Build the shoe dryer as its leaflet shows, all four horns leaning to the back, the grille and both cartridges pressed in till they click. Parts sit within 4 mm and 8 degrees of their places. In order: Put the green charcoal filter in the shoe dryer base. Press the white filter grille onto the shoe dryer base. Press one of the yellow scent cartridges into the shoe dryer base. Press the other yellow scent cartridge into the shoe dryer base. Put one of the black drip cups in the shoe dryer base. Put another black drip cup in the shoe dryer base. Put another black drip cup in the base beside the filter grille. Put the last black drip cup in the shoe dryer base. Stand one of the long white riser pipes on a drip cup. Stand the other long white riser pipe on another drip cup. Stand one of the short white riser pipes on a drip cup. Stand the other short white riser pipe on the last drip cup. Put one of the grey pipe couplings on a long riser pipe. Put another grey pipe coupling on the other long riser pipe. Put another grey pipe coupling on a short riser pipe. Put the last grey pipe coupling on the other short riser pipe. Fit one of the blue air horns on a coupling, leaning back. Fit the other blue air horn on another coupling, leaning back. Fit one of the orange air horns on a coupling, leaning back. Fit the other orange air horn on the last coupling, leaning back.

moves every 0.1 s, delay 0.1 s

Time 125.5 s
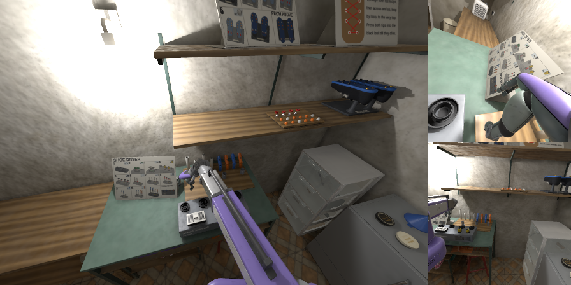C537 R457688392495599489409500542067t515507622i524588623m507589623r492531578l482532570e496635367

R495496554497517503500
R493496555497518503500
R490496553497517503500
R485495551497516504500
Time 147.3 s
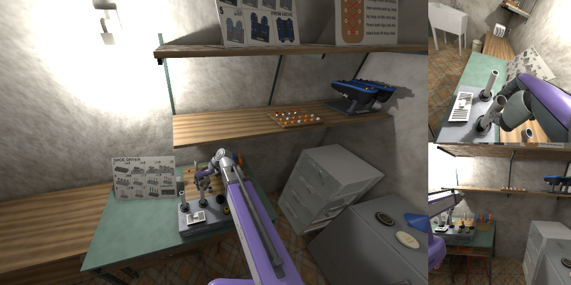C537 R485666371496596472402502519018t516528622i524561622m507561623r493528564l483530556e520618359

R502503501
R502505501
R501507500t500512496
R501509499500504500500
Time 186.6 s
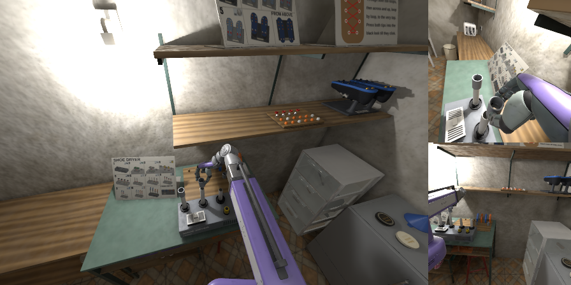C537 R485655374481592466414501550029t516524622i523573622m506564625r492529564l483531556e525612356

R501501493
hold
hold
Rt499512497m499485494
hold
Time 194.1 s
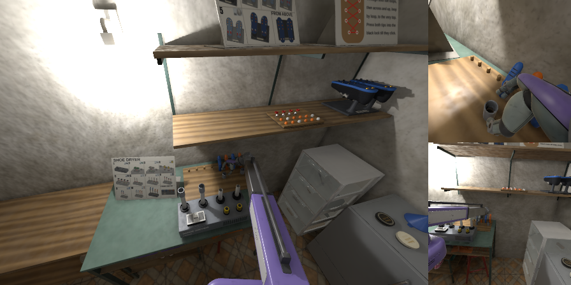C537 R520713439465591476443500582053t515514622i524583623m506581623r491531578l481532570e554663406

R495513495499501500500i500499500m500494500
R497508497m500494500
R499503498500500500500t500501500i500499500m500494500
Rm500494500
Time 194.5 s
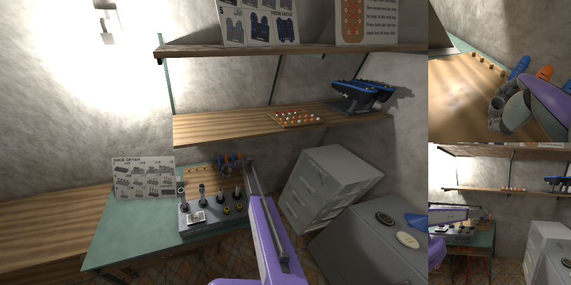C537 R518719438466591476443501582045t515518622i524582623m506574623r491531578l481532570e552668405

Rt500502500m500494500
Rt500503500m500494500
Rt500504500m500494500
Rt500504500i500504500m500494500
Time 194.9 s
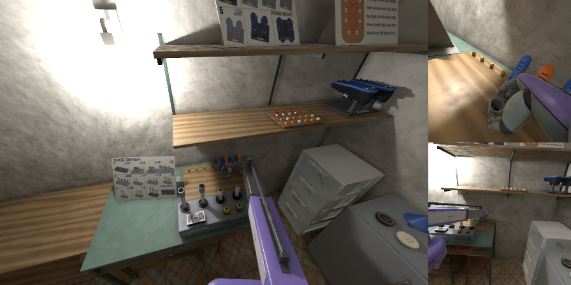C537 R519714440466591476443500582039t515520622i524581623m506566623r491531578l481532570e554663407

Rt500502500m500498499r500500499
Rt500507498i500500499m500496498r500500497l501500499
Rt500512497i500495500m500494497r500499496l502499496
Rt500512497r500499496
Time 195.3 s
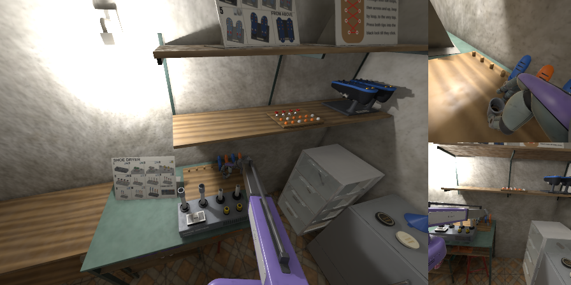C537 R519714440466591476443500582039t516521622i524584623m506564623r491531578l482532570e554663407

Rt500512498i500495500m500491497r500499496l502499496
Rt500511498m500490497r500499496l502500496
Rm500489496r500499496l501500496
R500497499t499509498m499489496r500499496l501499496
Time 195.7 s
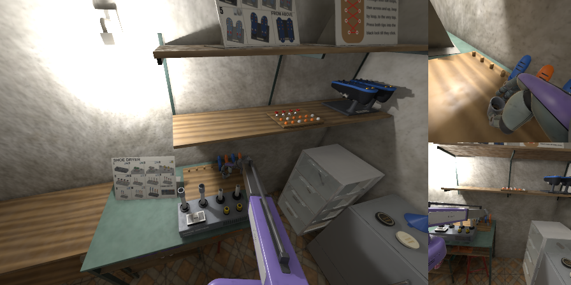C537 R518719438466591476443500582033t516524622i524578623m507566624r492530573l483531565e552668405

R500495499r500499496l501499496
R501493499r500499496
R501490499r500499496
R501488499r500499496l500501499
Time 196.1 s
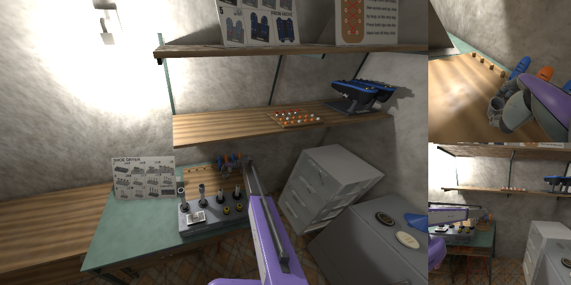C537 R519713440466591476443500582032t516524622i524577623m506565624r492529569l484530560e554662407

R500486499
R500488499
Rr500500497l500501499
hold
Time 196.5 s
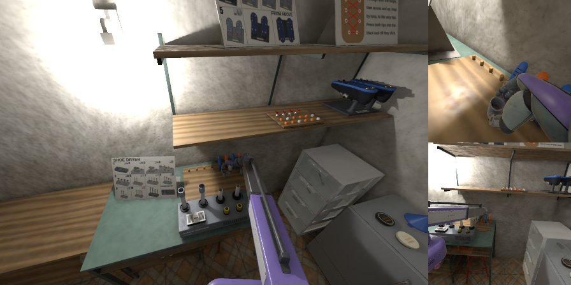C537 R518713438466591476443500582032t516524622i524577623m506565624r492528566l483530558e552663404

hold
R499491491500499500500
R498481481501497501500
R496471470501495501500
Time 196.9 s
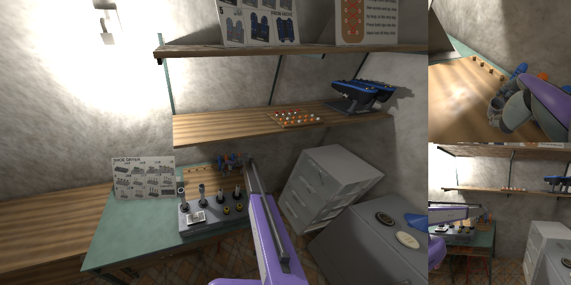C537 R518712437466591475443501582032t516524622i524577623m506565624r492528565l483531557e552661403

R494465463501493501500
R493462459501492501500
R493461458501492501500
R493461457500492501500
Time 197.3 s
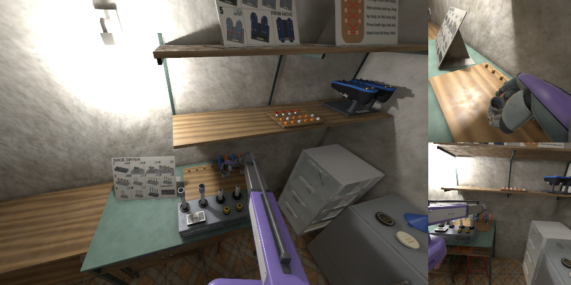C537 R517694425467591475436498577032t516524622i524577623m506565624r492528565l483531557e552646394

R492461457500492501500
R492462457500492501500
R493463457500491502500
R493465456500491502500
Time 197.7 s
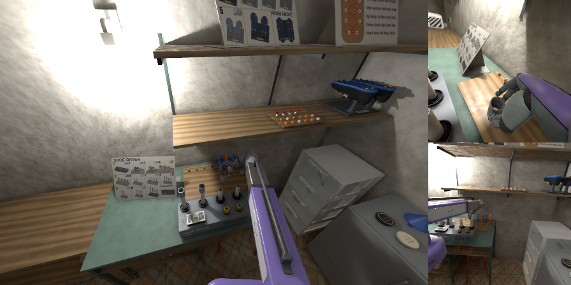C537 R517680406469591473429497570032t516524622i524577623m506565624r492528565l483531557e553634377

R493470455500492501500t498509498r500501498
R493479456500492501500
R493488460500493501500
R495497469499495501500
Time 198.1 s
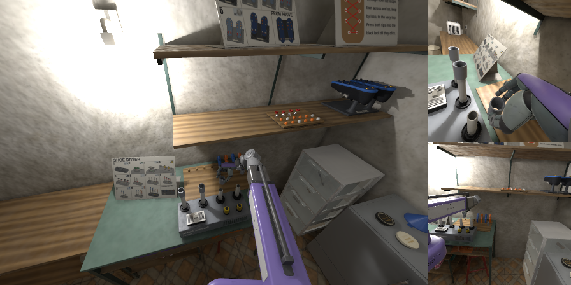C537 R514668387471591471421495561033t516523622i524577623m506565624r492528564l483531556e551624363

R497502477499496501500
R499502488
hold
hold
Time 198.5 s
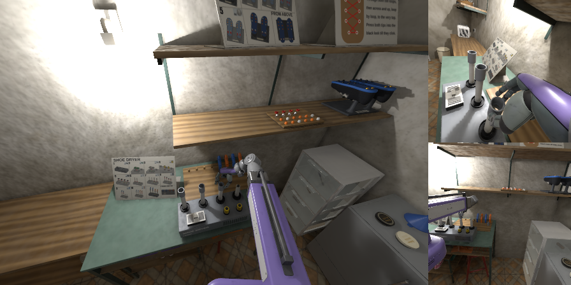C537 R512668378472591469418494557033t516523622i524577623m506565624r492529564l483531556e550625355

hold
hold
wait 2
R501500500
hold
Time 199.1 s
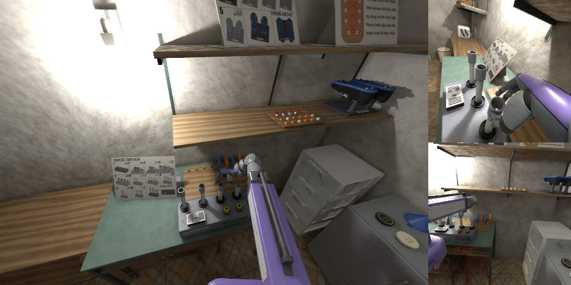C537 R512668378472591468418494557033t515523622i524577623m506565624r492529564l483531556e550625355

hold
hold
R500501499
R499503499
R499506499
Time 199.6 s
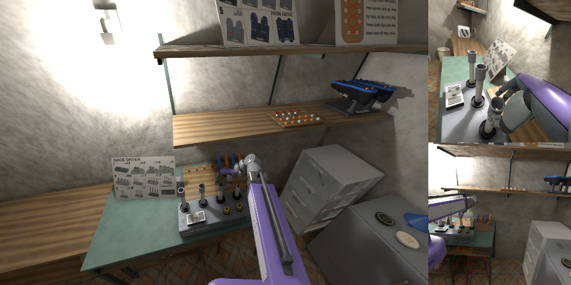C537 R512669378472591468418494557033t515523622i524577623m506565624r492529564l483531556e550625356

R500507499
R501508499
R501508498m500488495
R501508498
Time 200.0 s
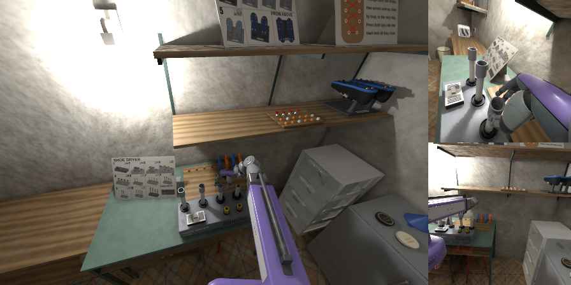C537 R512672378472591468418494557033t515523622i524577623m506565624r492529564l483531556e549628355

R501507498
R501504499
hold
hold
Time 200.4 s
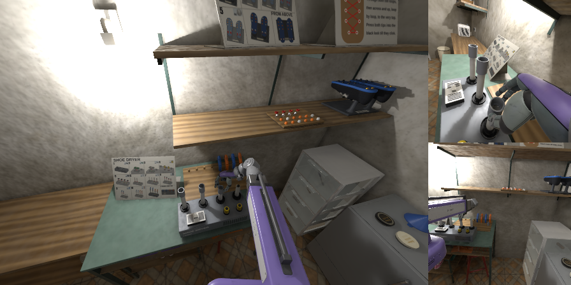C537 R512675377472591468418494557033t515523622i524577623m506565624r492529564l483531556e550630355

Rt499508498m500492497
R501500500t500503499m500497499r500500499
Rt500499500m500501500r500500501
Ri500501500r499500500
Rt500499500i500502500m500501500r500500499
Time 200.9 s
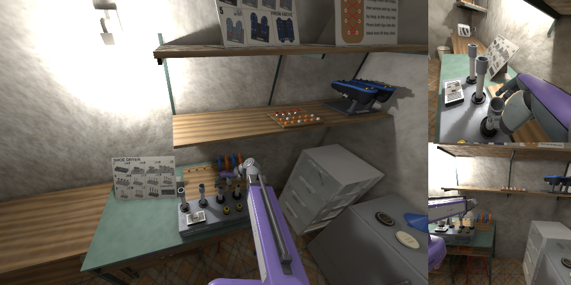C537 R512675377472591468418494557035t516521622i524577623m507566624r493528564l483531556e550630355

Rt500499500r500500499
Rt500497500i500504500m500503500
Rt500496500i500504500m500506499r500500503l500499504
Ri500502500m500508499r500499505l500500504
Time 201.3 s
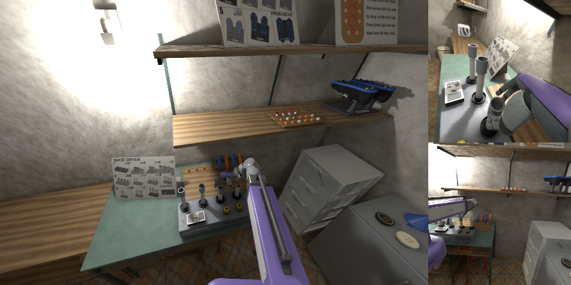C537 R512675377472591468418494557040t516520622i524580623m507568624r493528564l483531557e550630355

Rt500499500m500508499r499501508l499501507
R502498500t500499500m500506500l500500505
R504493503t500496500i500504500m500507500r499502507l500501508
R508488508i500503500r499502506l500501507
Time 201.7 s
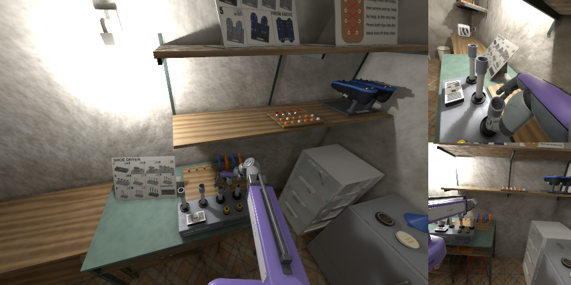C537 R512674378472591468418494557047t515517622i524581623m507577623r492529573l482531564e550630355

R513484513500501500500i500501500l500500504
R517485519500503500500l500501502
R521491525500505500500i500498500l500501502
R524500531500508499500
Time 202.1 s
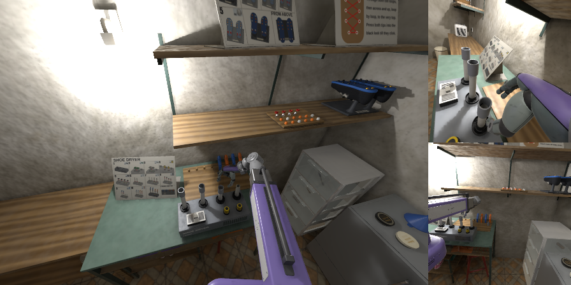C537 R518669384471591469420494559054t515514622i524583623m507582623r491531578l482532569e553626360

R528510536499511499500
R530518540499514499500l500500501
R530523541500515499500
R529525540500516499500
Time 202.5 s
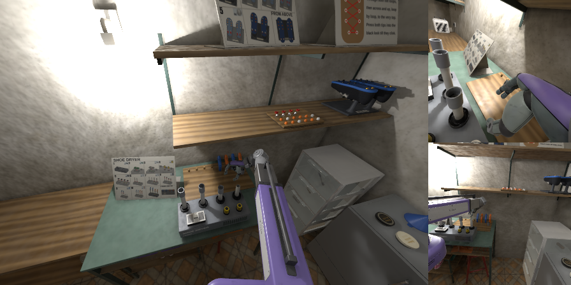C537 R529674400467590473430496571054t515513622i524582623m507582623r491531579l482532570e562628370

R530526540500516499500
R529527539500516499500
R529527539500515499500
R529528539500515499500
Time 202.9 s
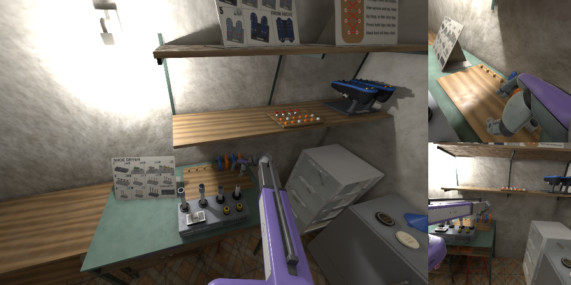C537 R541688414462590480448497586054t515513622i524582623m507582623r491531579l482532570e571640377

R530528539500516498500
R529528538500516498500
R528528538500516499500
R527527536500515499500
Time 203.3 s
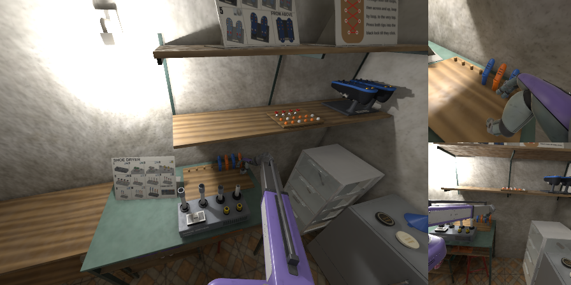C537 R552698429460591486465499594054t515513622i524582623m507582623r491531579l482532570e579650387

R525526532500513499500
R521522526501511499500
R515518519501509499500
R509512511500506500500
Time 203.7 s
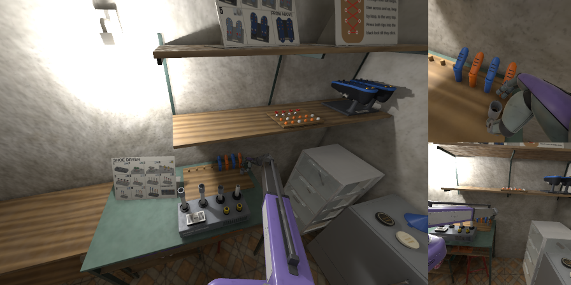C537 R556709445458591492481500598054t515513622i524582623m507582623r491531579l482532570e580659399

R504505504
hold
hold
hold
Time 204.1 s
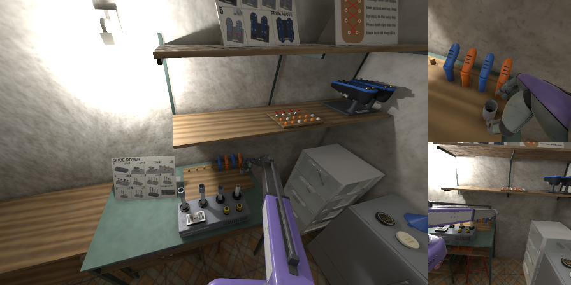C537 R559712449458591494486500599054t515513622i524582623m507582623r491531579l482532570e581662401

hold
R497505499t500502500i500499500m500497500
R493511498501500499500t500505500i500497500m500495500
R492514498m500495500
R493513498i500496500m500495500
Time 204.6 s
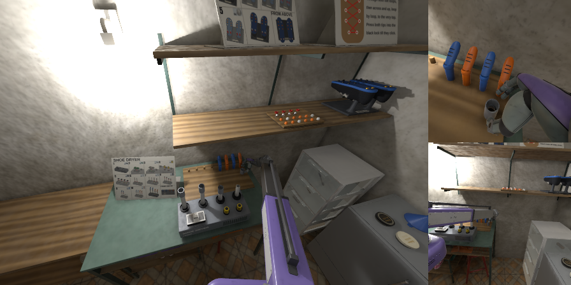C537 R564715446458591495488500599050t515515622i524581623m507579623r491531579l482532570e585665397

R496508499i500497500m500495500
Ri500496500m500495500
R500500499t499501500i500495500m500495500
Rt499502500i500494500m500495500
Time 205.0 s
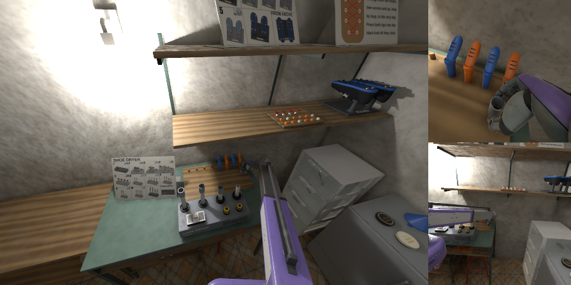C537 R555719448459591495486500599042t516518622i524577623m507573623r491531579l482532570e578668400

Rt500504500i500494500m500495500
Rt500505500i500494500m500495500
Rt500505500i500494500m500495500
Rt500505500i500494500m500495500
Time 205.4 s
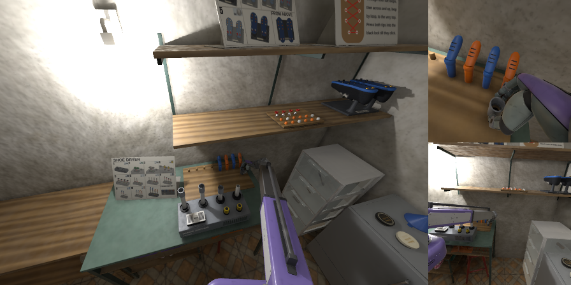C537 R555719448459591495486500599033t515521622i524571623m507568623r491531579l482532570e577668400

Rt500500499i500493500m500500499
Rt500502499i500497499m500498499
R500497499t500508498i500497499m500496498r500500498
R500495499t501514497i499497499m499494498r501499496l501499497
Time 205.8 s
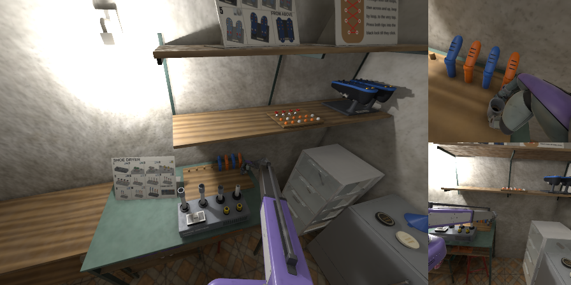C537 R555719448459591495486500599029t515521622i524564623m507566623r491531579l482532570e577668400

R501493499t501511498m499495499
R501490499t501511498i499496499r500499496l502499496
R500487499t501510498i499495499m500494498r500499496l502500496
R500486499r500499496l501500496
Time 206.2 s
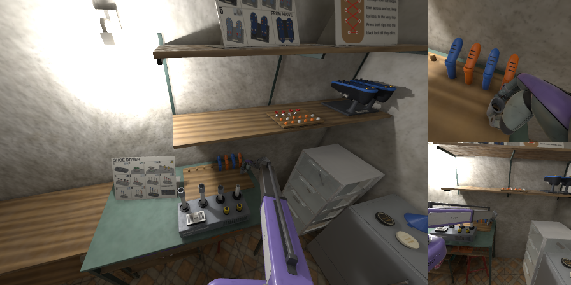C537 R556717448459591495486500599027t515523622i524565623m506565623r492530575l483531567e578666400

R500489499r500499496l501499496
R501494499r500499496l501499496
Rr500499496
hold
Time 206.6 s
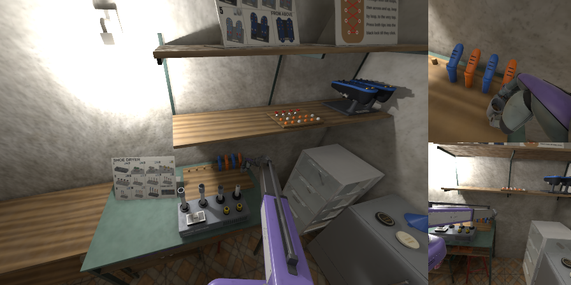C537 R555713448459591495486500599027t515523622i523565623m506565623r492529572l484531562e577663400

Rr500499496l500501499
R499496496500499500500
R496489489500497500500
R493481480500495500500
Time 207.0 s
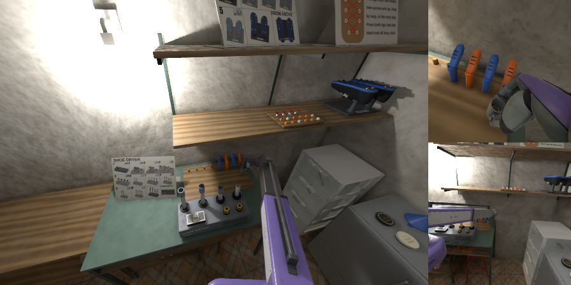C537 R555712447459591494485500599027t515523622i523565623m506565623r492528567l484531558e577662400

R490473470500492499500
R488468464500489499500r500501498l500500499
R487466462500488499500t500512497i500494499m500493498
R487466462501488499500t500513497r500500497
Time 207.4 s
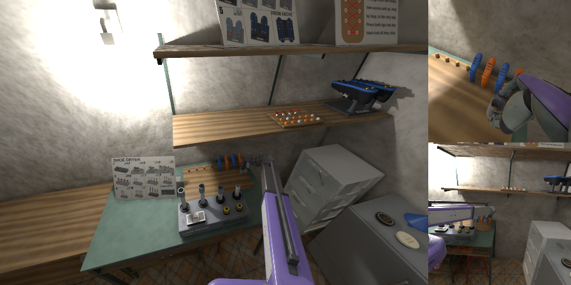C537 R551701435461592490473500596027t515523622i523565623m506565623r492528567l483531558e575653391

R487466460500488499500t500514497r500500497
R486465460500488499500t501514497i499494499m500492497
R486466460500488499500
R486467460500488499500
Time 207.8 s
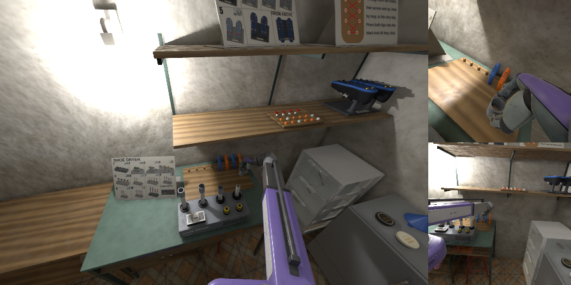C537 R552689418465593486462499592026t515523622i524565623m507565623r492528565l483531557e577641376

R486467460500488500500
R486469458500487500500
R485473458500487499500
R485478458500488499500
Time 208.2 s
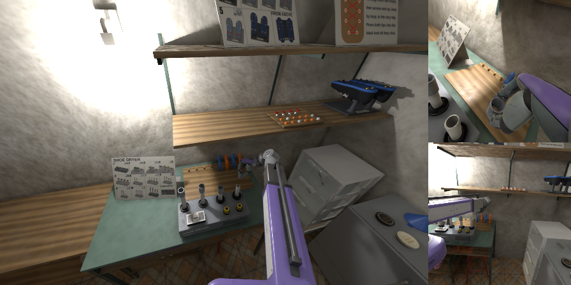C537 R545674399470593481445499583026t515523622i524564623m507565623r492528565l483531557e573629364

R486488461500490500500
R489496467500492500500
R491501475500494500500
R494501484500496500500
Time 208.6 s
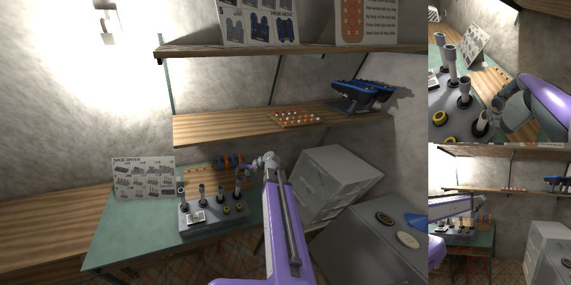C537 R540667388474594478435499576026t515523622i524564623m507565623r492528565l483531557e568622356

R498501493
R500500498
hold
Rt503514497
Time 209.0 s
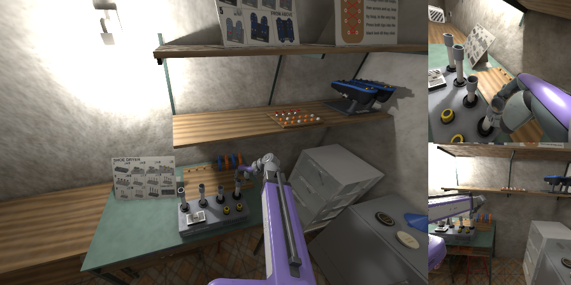C537 R538671382474594478433499574026t515523622i524564623m507565623r492528565l483531557e567625350

R501500499
R501502499500499499500
R501505499
R501507499500500499500
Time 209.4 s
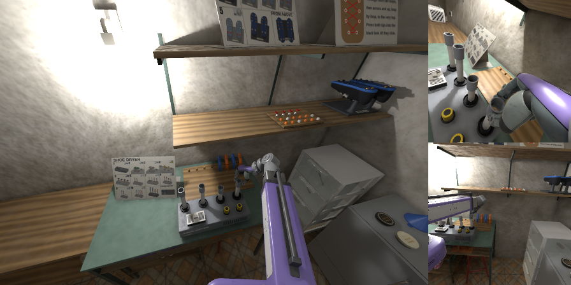C537 R538672382475594477432500573026t516523622i524565623m507564623r492528565l483531557e567625350

R501508499
R500508498t500514496
R500508498
R501508499
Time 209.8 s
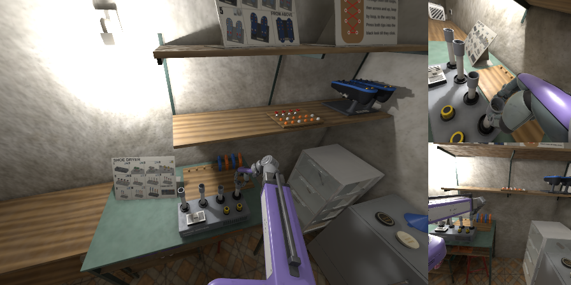C537 R538675381476594477432500574026t516523622i524565623m507564623r492528565l483531557e567628350

R501506499
R501503499
hold
hold
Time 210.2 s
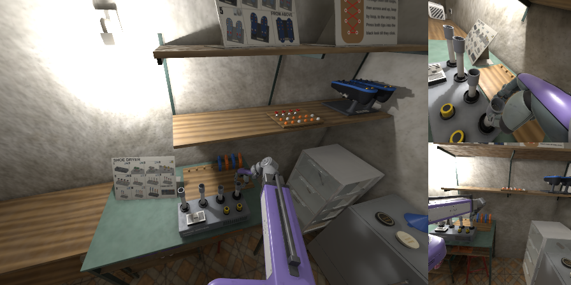C537 R538678381476594477432500574026t516523622i524565623m507564623r492528565l483531557e567630350

Rt500511498i499495499m499494498
R500500499t500504499i500498500m500498499r500500499
Rt500499500i500501500m500501500r500500501
Rr499500500
R501500500i500501500m500501500r500500499
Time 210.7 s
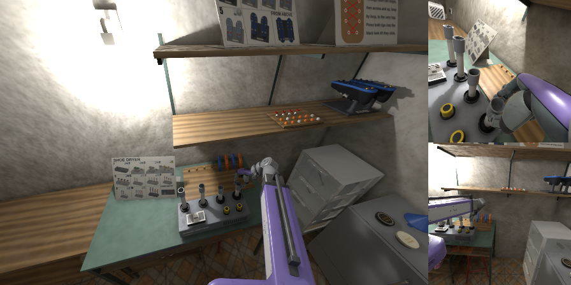C537 R538678381476594477432500574028t515522622i524565623m507565623r492528565l483531557e567630350

Rt500499500i500501500m500501500r500500499
Rt500498500i500503500m500503500
Rt500494500i500508500m500508500r500500503l500500502
Rt500494500i500511500m500510500r499501505l500499505
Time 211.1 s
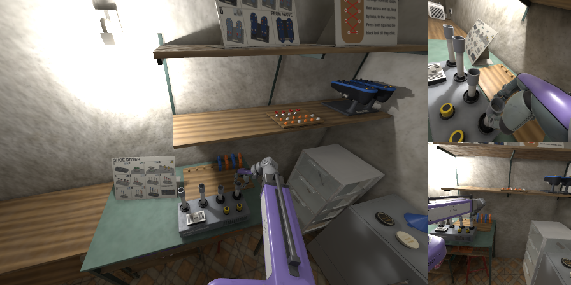C537 R538678381476594477432500574032t516520622i524567623m507567623r492528565l483531557e567630350

Rt500497499i500508499r499501505l499501507
Rt500500499l500500507
Rt500502500i499501499r500502505l500502509
Rr500502505
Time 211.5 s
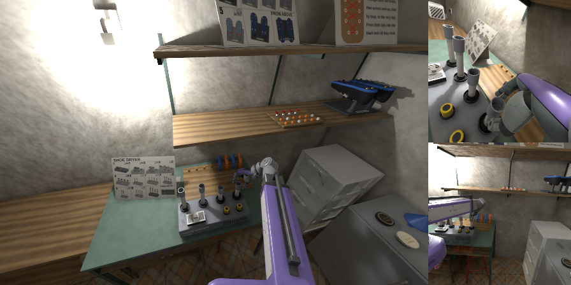C537 R538678381476594477432500574046t516516622i524577623m507577623r491529571l482531563e567630350

R503495501r500502504
R506489504r500501502
R509482509500501500500
R510479514500504500500
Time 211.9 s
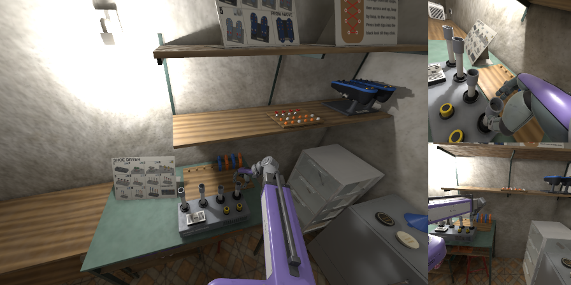C537 R539673385476594477432500573045t515518622i523577623m507577623r492532577l482532569e568626354

R507483517500508500500l500500501
R503490519501513500500
R499497520501516499500
R497502520501518499500
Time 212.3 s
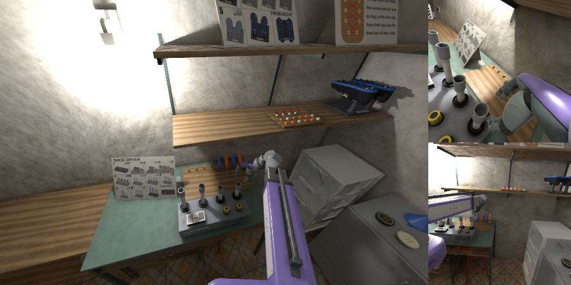C537 R542670389473594480441500581045t515518622i523577623m507577623r492532578l482532570e569623354

R495505519501519499500
R494508518501519500500
R492510518501519499500
R492510517501519499500
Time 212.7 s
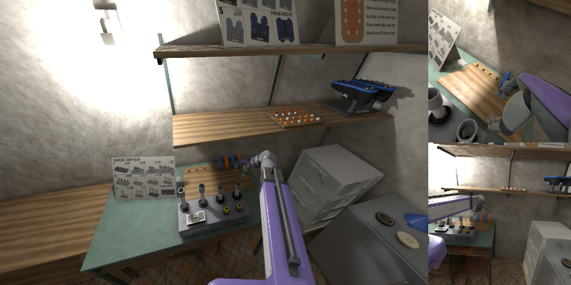C537 R540672398470595488464501593044t515518622i523577623m507577623r492532578l482532570e564625354

R491511517501520499500
R492512517501520500500
R491513518501519500500
R491513518501519500500
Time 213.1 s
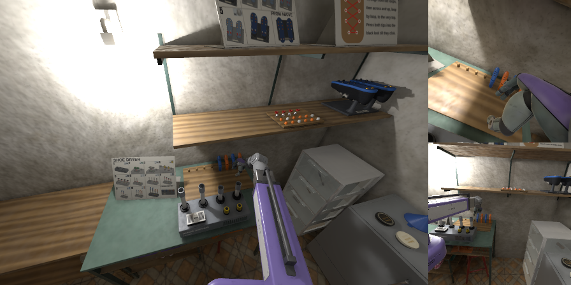C537 R537674408469595496490501599044t515518622i523577623m507577623r492532578l482532570e556626358

R491514517501519500500
R491514517501519500500
R491514518501519501500
R491514519501519501500
